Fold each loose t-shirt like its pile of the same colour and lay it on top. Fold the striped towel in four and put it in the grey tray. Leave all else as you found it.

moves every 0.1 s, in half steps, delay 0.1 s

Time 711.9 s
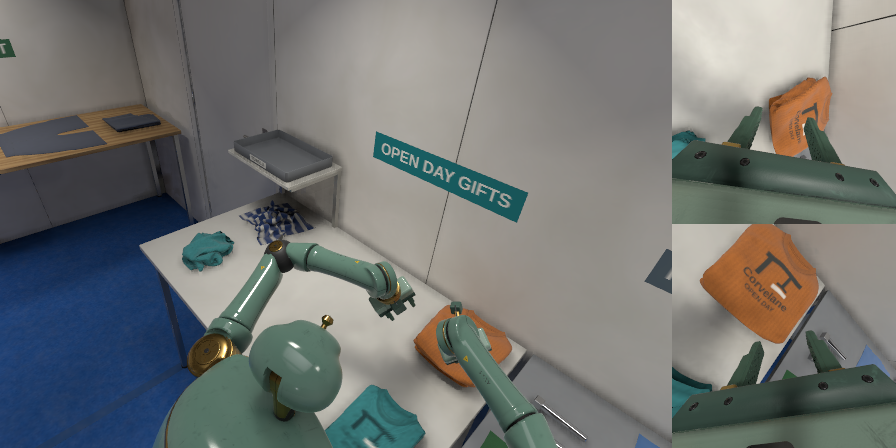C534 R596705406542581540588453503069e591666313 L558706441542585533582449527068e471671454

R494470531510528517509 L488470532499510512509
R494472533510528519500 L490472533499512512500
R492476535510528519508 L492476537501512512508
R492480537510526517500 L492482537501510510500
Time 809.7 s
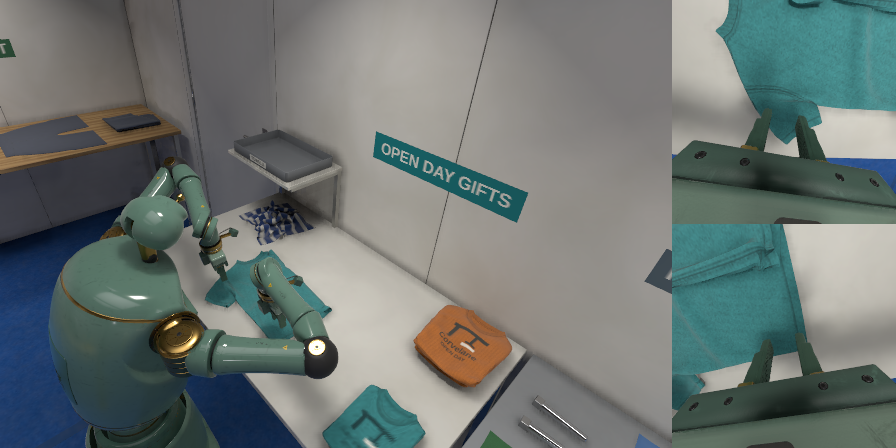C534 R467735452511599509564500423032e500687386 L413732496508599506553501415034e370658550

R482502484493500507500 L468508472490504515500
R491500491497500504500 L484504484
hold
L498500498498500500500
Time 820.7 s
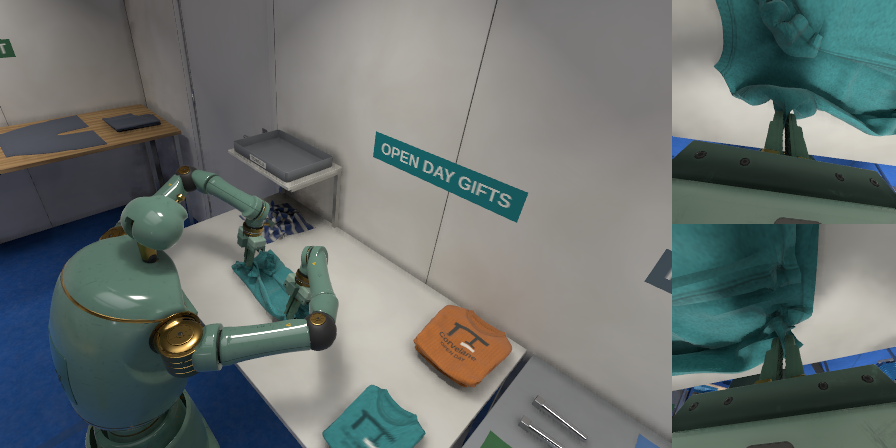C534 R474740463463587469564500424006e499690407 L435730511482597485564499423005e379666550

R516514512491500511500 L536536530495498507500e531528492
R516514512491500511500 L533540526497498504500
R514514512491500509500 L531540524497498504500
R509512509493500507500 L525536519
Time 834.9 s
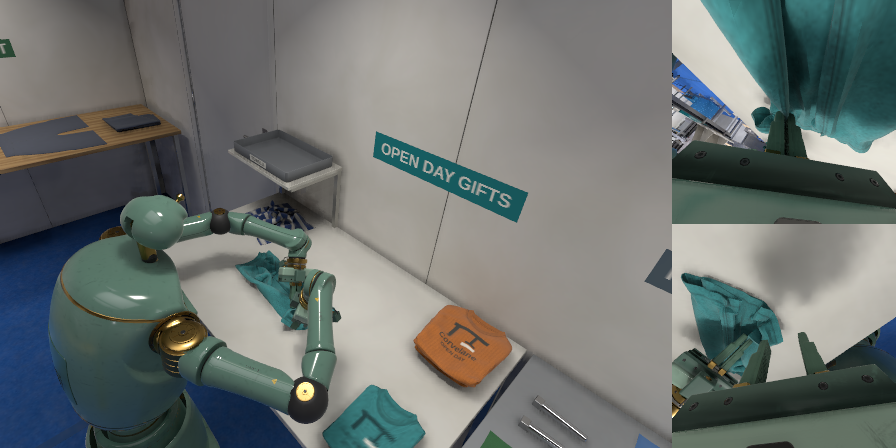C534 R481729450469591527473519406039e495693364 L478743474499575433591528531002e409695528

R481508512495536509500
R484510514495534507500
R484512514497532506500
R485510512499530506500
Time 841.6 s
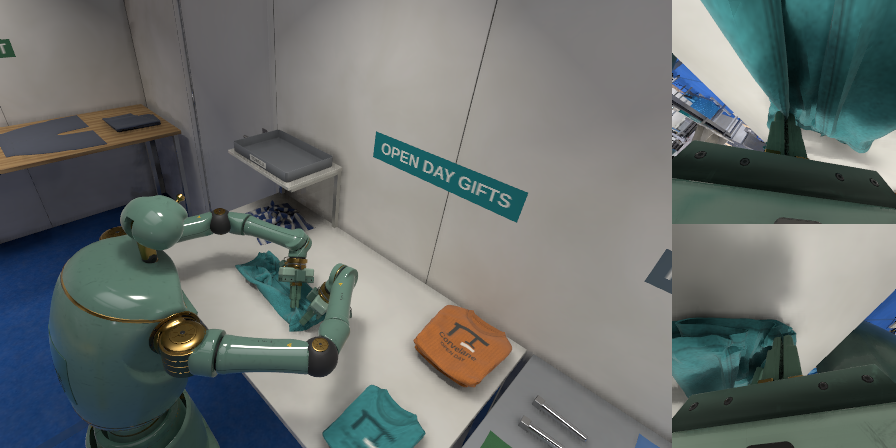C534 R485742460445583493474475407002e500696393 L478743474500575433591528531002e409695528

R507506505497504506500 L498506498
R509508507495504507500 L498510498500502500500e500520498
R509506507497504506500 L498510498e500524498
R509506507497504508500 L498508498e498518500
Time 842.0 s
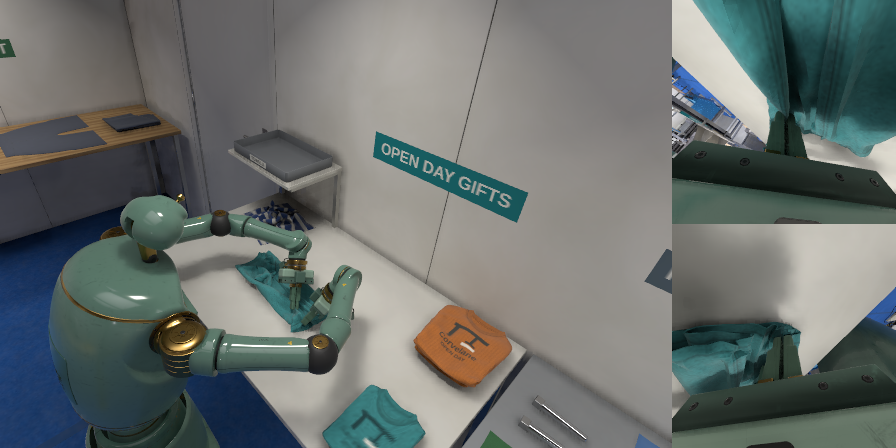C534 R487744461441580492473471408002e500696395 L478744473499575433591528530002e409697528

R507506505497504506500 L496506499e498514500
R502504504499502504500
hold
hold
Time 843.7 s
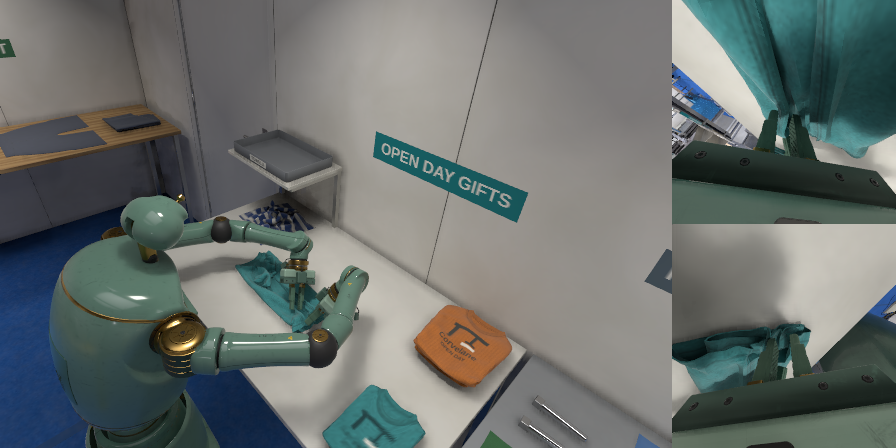C534 R490744463438578491472468409018e500697399 L479745474499574433591528530018e409703527

R511492507506500497505 L503490512504498498505
R524484511509500495500 L511482523511496493500e497496504
R527478507515496490500 L513474527517500488500
R524476499518492486500 L513472525518504484500
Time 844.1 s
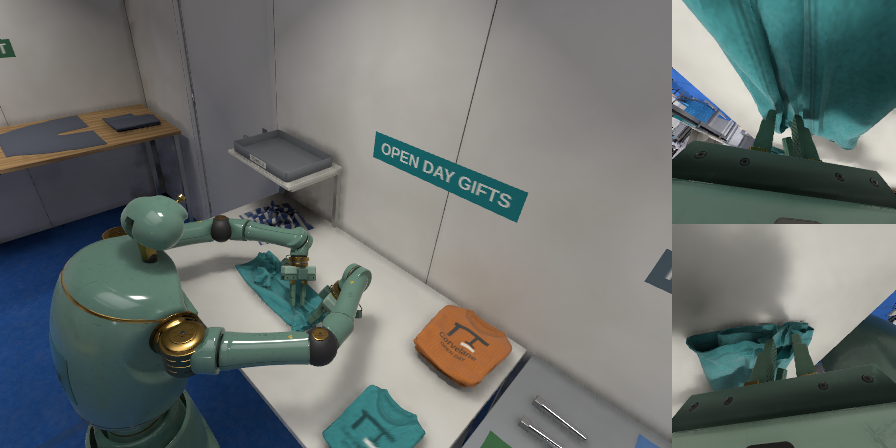C534 R493742465440579495472473408023e500696400 L481743478503578437592523533023e409702528

R519476488522488481500 L513468523520510481500
R512476480523486477503 L511470521522516481504
R507474473525484477500 L508470517522520481500
R505476471523484477500 L506472513522520481500
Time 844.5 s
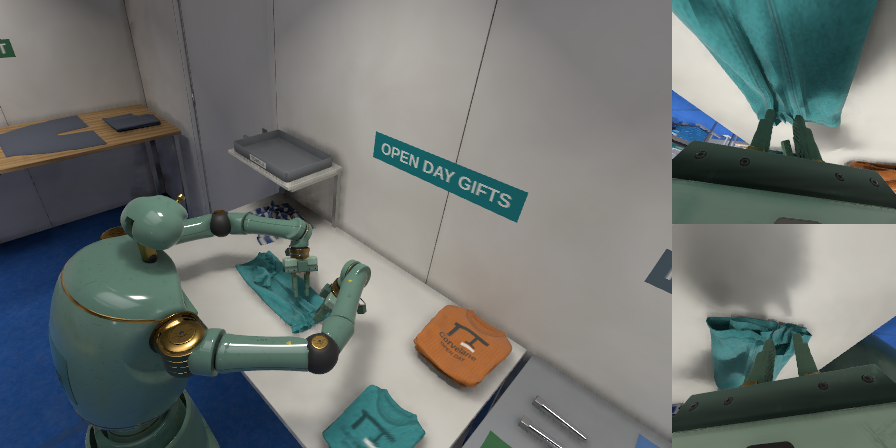C534 R497738462452588504478492403026e500693393 L484737483509585449596506526027e409697528

R503480473523484477500 L506476513522520481500
R499482476524482479504 L508478513522520479503
R497486478526482479500 L507484511522520479500
R496490482523484477500 L507486509520520481500
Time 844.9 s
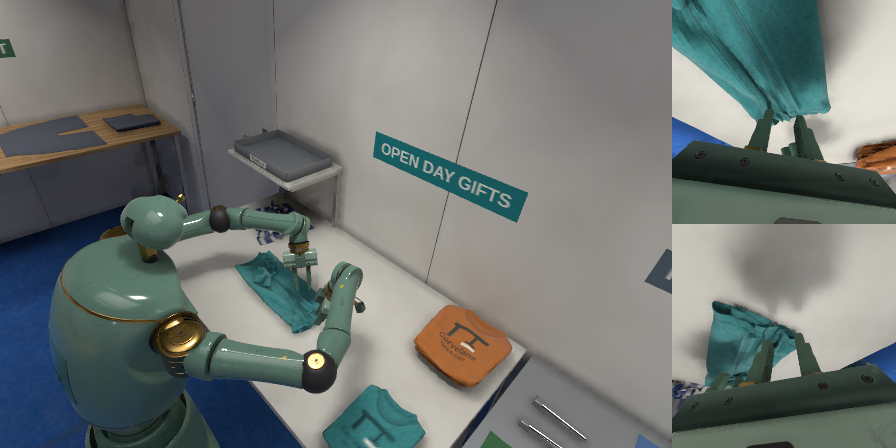C534 R497734457466593515491513401030e499691380 L486732486515591461599488510030e409692528

R492496487519482477500 L509490509518524486500
R491498489515480476500 L509494509519528490503
R491500491513480476500 L509498507519530492500
R491498491513480476504 L511498505517532492500
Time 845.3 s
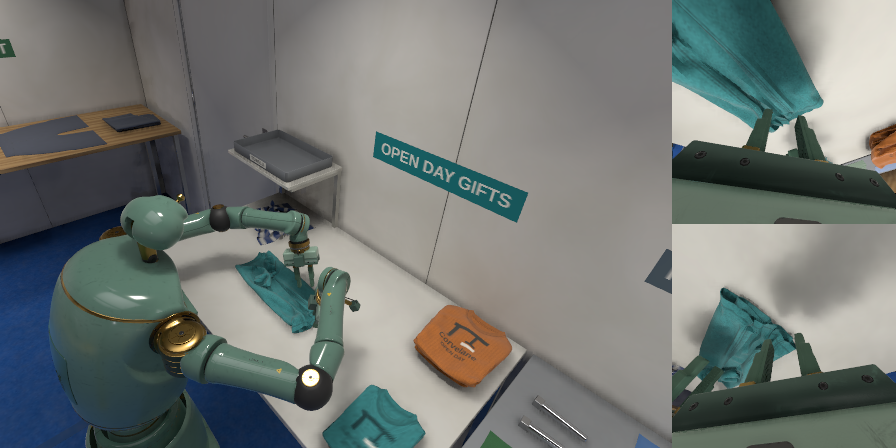C534 R496733454480595524509527404030e497692370 L488731488517594471597479489033e410691527

R489498493513478476500 L512496503517532492500
R489498495511478476500e491494473 L514496502517532492500
R487500496511480476500e491496475 L516496500517532492500
R486498498513480476500e489496475 L516496498517532492503
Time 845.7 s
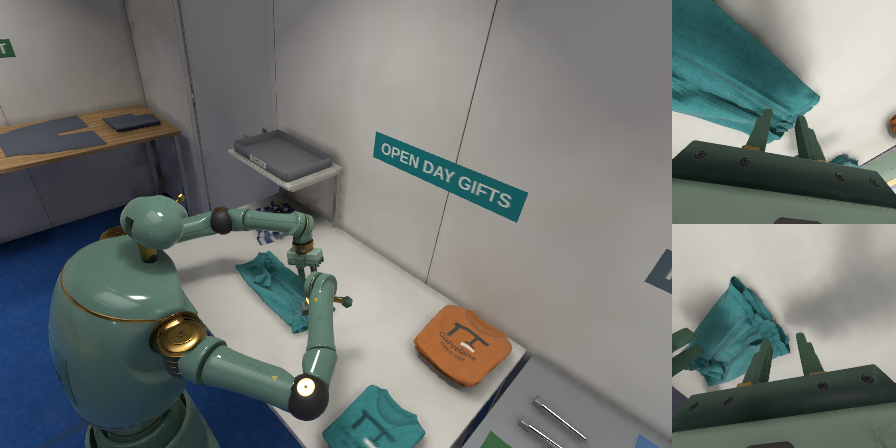C534 R494733453492595531529532410034e495691364 L491730489517596479590476463033e413689522

R486498498513480476500e489500475 L516498498517530490500
R484496500513480476503 L518498496517530490500
R482500504511482478500 L518500496517530492500
R485500506511482478500 L517498494515528492500
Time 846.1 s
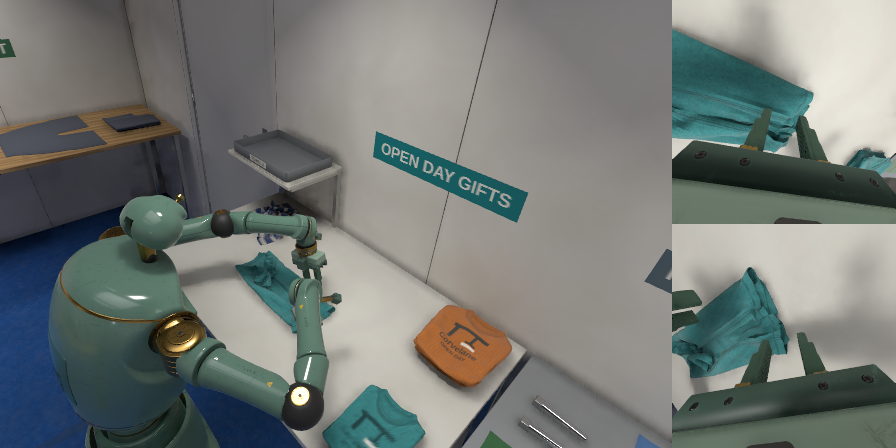C534 R490733453504592540547534419037e493691359 L495730488519597486577477441036e416689516

R484498504508486483500 L513498494511522495500
R486498504507490489500 L510498497507514495505
R492498503503494494500 L506498497506508497500
R498498500502498498500
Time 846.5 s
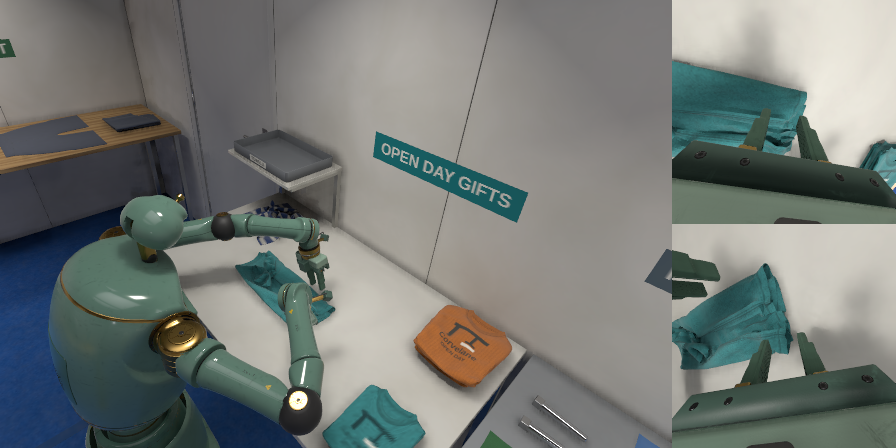C534 R488733454510588546558532426037e492692357 L497730487521597491566479428041e417688512

L498498498500500500497
hold
R498500500
hold
hold
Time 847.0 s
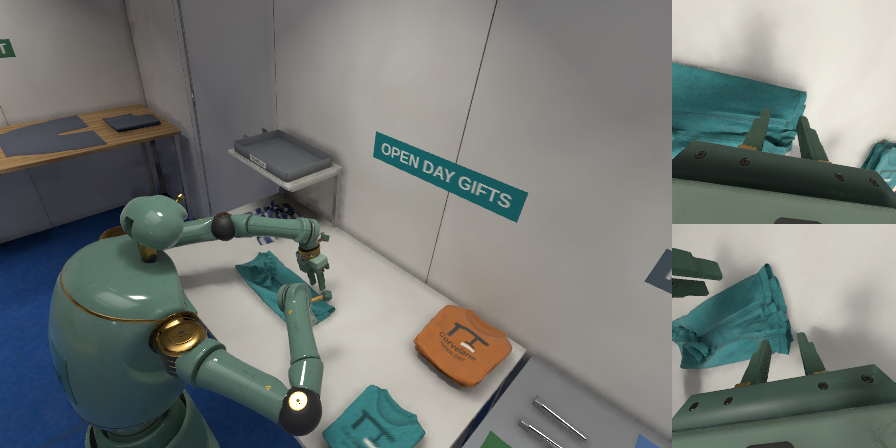C534 R488733454510588546559532426037e492692357 L497730487521597491566479428038e418688511

hold
L498500502
R496498502 L497498504 B500498500
R493498507 L493498507 B500495500
R489500511 L491498509 B500493500
R488500514 L488500514 B500491500
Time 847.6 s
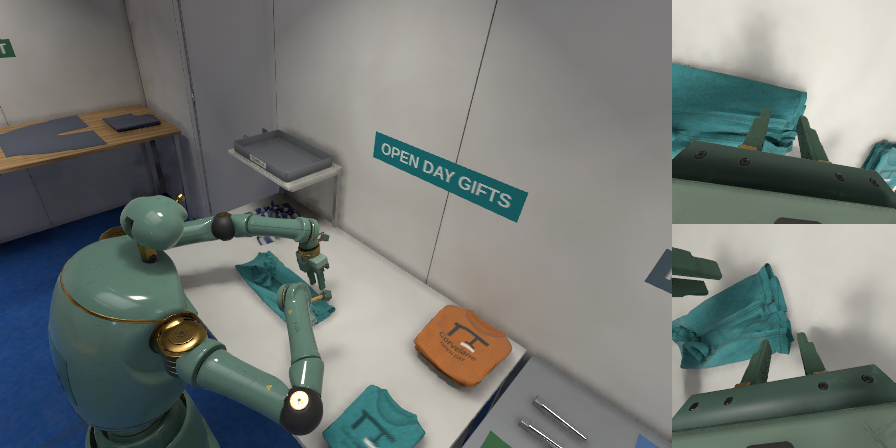C534 R488733454510588546559532426037e493692357 L497730487521597491566479428038e418688512

R484498516 L484498518 B500489500
R482498518 L482498518 B500487500
R480498521 L480498521e484498534 B500486500
R479500523 L481498523e480496535 B500485500
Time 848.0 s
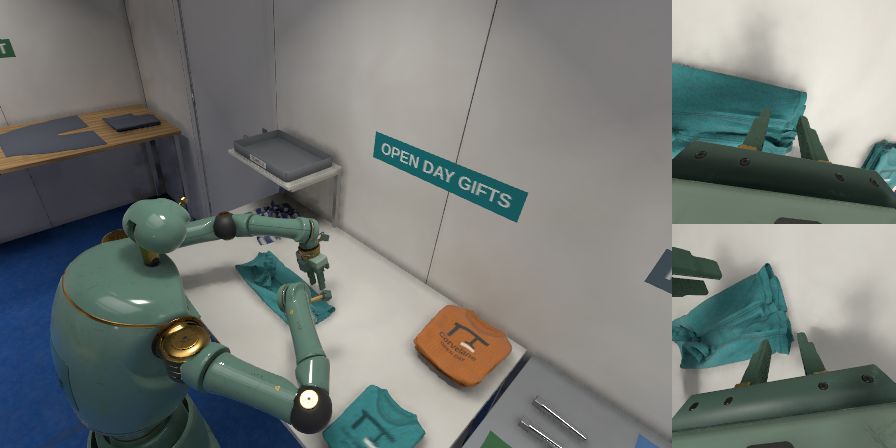C534 R487733454510588546559532426037e498692358 L497730487521597491566479428038e418689514

R479498525 L479498525500500500500 B500485500
R479498525 L479498523 B500485500
R479498523 L479500523 B500484500
R481500523 L481498523500500500500 B500485500
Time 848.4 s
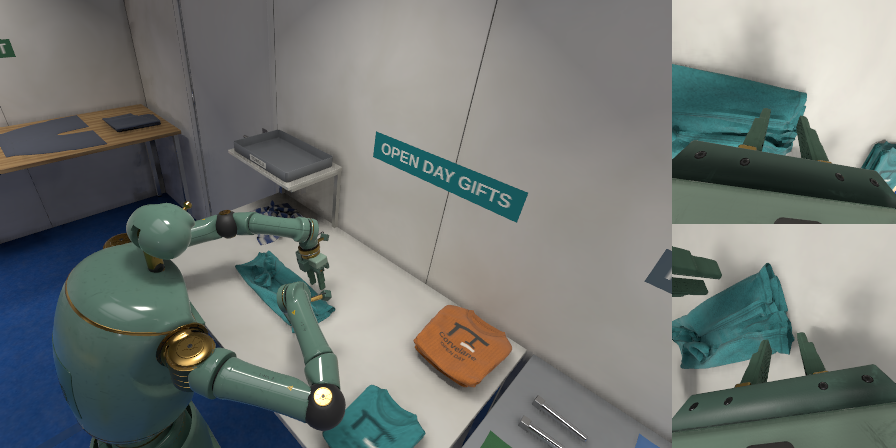C534 R487733454510588546559532426037e504692360 L497730487521597491566479428038e419689516

R482500520 L482498518 B500486500
R482498518 L482498518 B500488500
R484498516 L484498516 B500489500
R488498514e504492518 L488498514 B500491499
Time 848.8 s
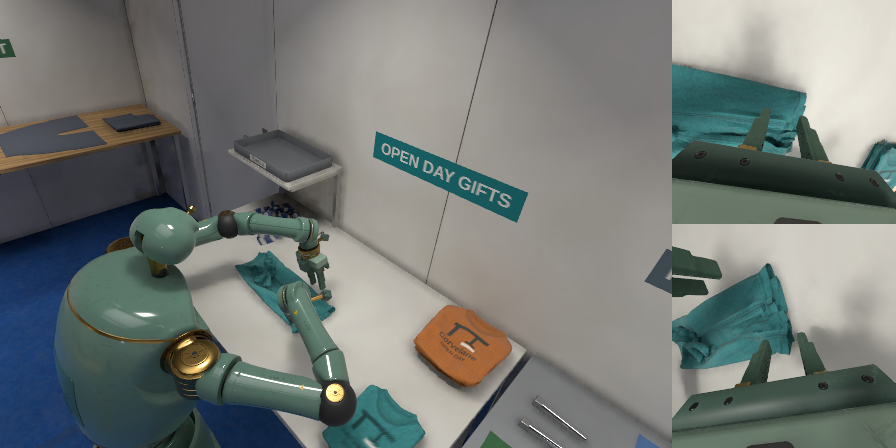C534 R487733454510588546559532426037e510692362 L497730487521597491566479428038e419690517

R491498509 L491500509 B500493500
R493498505 L495500505
L496498502
hold
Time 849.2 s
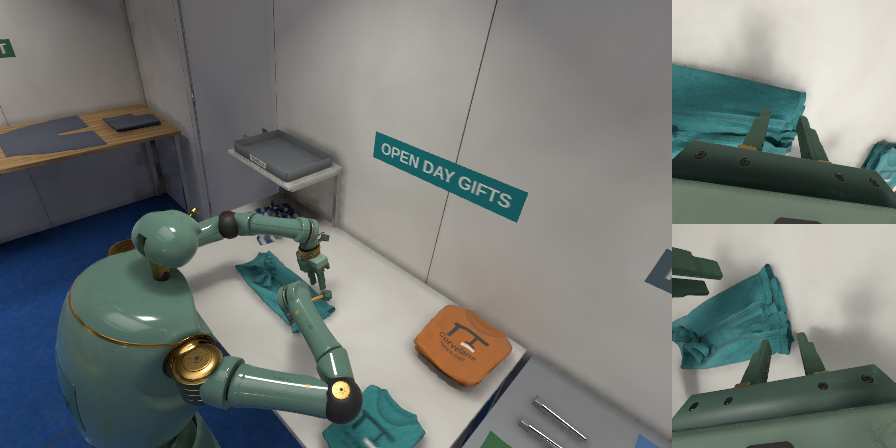C534 R488733454510588546559532426037e513691363 L498730487521597491566479428038e420690517

L498498500
hold
hold
hold
R495500505497500494504 L505504493502500502500
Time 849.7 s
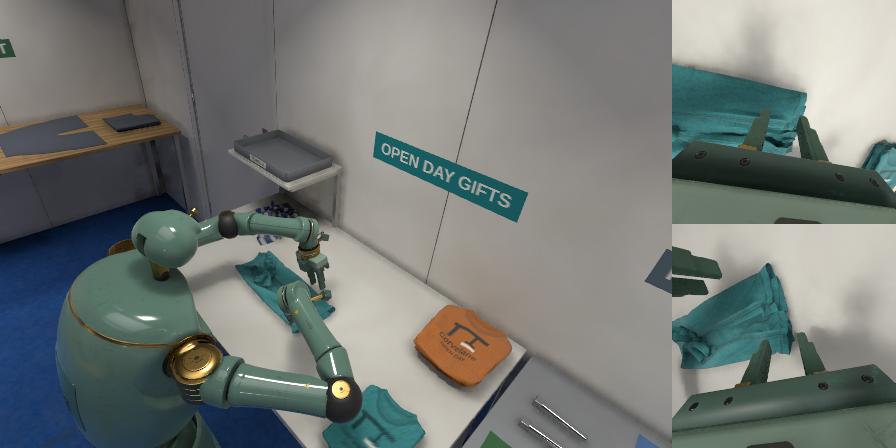C534 R487733454510588546559532426037e513691363 L497730487521597491566479428038e419690517

R490502513495500489503 L512510486507502505505
R484508520490500483500 L520518479511504511500
R483514522487498479500 L523526475514504512500
R483520522487498477500 L521532477514504512500
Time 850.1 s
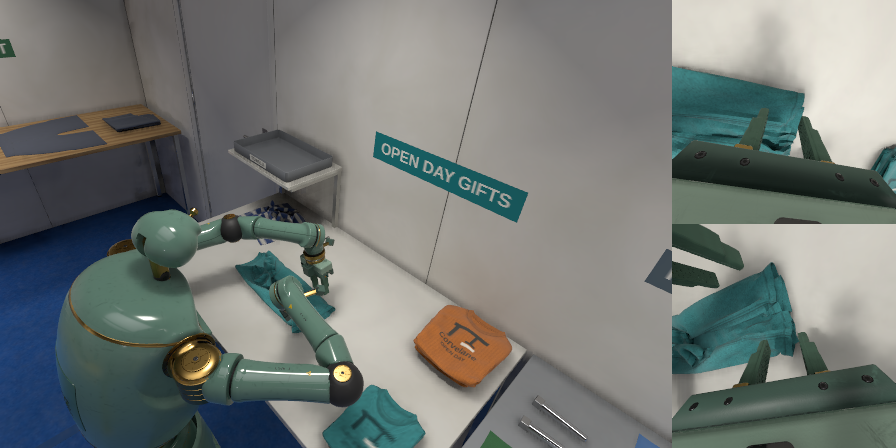C534 R485734457518589541562522425040e514689371 L500733484515599496566487426043e423689511

R486524520487500479500 L516536484514504512500
R488530516488500483500 L511542489511502509500
R491534511490500487504 L507544491509500505503
R493530507495500491500 L503538496506500503500
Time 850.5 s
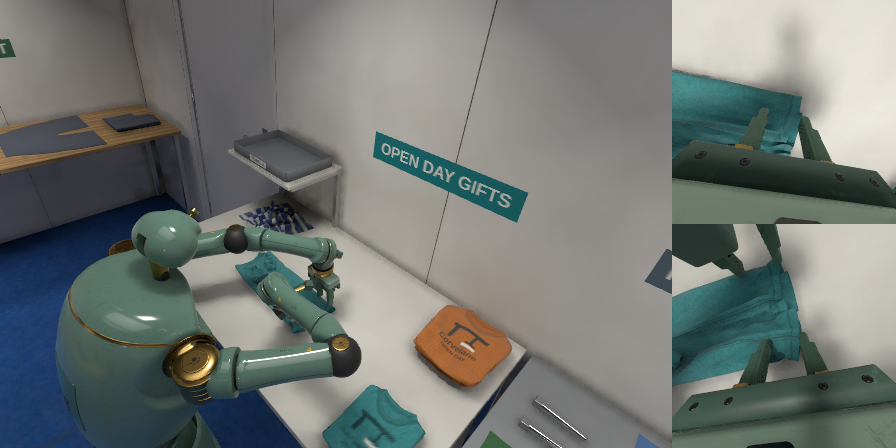C534 R483741461530590533564506424040e513686386 L504741481507600505565499424043e430691499

R497522504497500494500 L502526498504500501495
R498510502498500496497 L500512498
hold
L498500500
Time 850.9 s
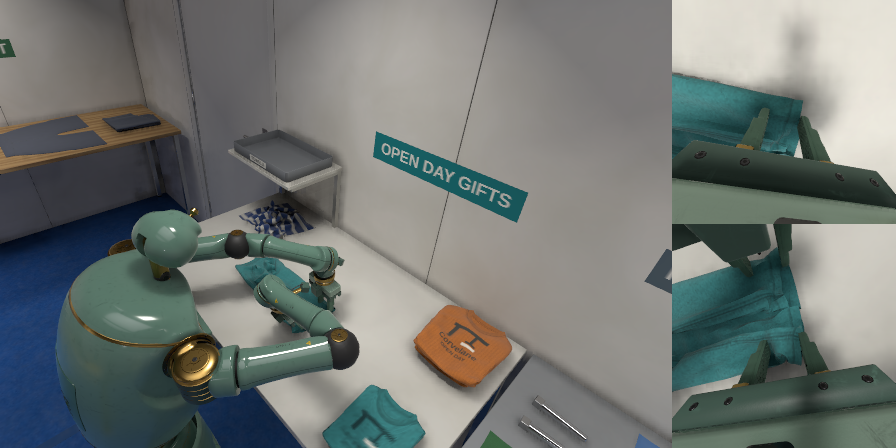C534 R482745462534589530564501423041e512687392 L504746481506600507564502424041e431694496

hold
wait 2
R498500498
R498502498 L500502498
R500502500 L500506498
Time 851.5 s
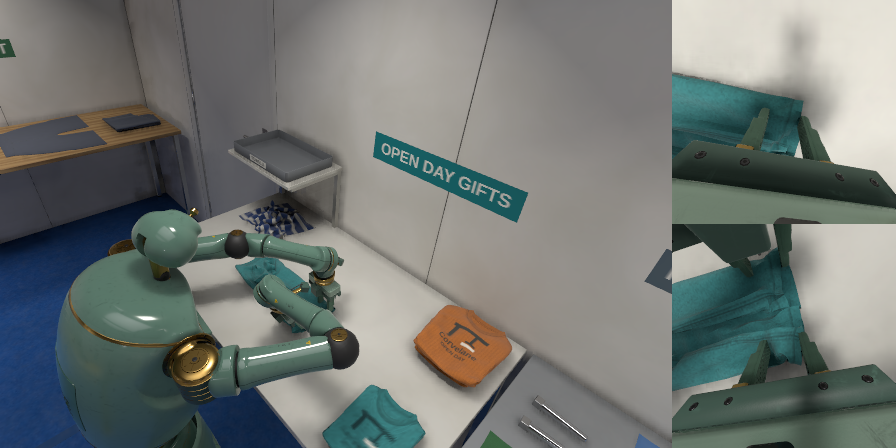C534 R482745462534589530564502424041e512687392 L504746481506600507564501424041e431694496

R500502500 L498506500
L498504500
R498502498 L500504500
L500504498
